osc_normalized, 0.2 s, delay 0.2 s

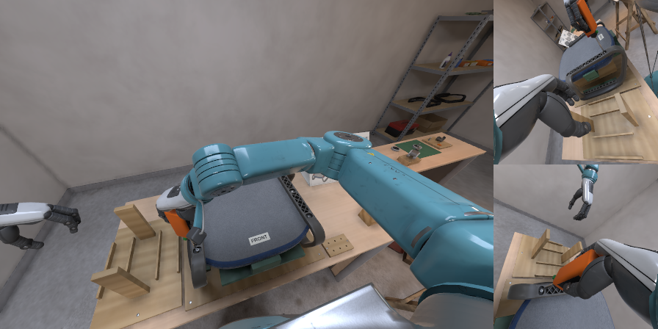R 347 61 416, 2 1 -100, 57 82 2, 36, tips 13 22 124, 21 73 125, 5 74 125. L 424 372 386, 0 0 -100, -39 92 0, 50, tips 15 -14 124, 21 -79 125, 4 -79 125. Base. Head -17 41. Camera 102 -25 788, 72 -22 -66, -30 -95 0

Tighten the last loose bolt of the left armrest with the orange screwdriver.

[0.000, 0.000, 0.000, 0.000, 0.000, 0.000, 0.56, 0.000, 0.000, 0.000, 0.000, 0.000, 0.000, 0.000, 0.000, 0.000, 0.000, 0.000, 0.000, 0.000, 0.000, 0.000, -0.04, 0.000, 0.000, 0.000, 0.000, 0.000, 0.000, 0.000, 0.000, 0.000, 0.000, 0.000, 0.000, 0.000, 0.000]
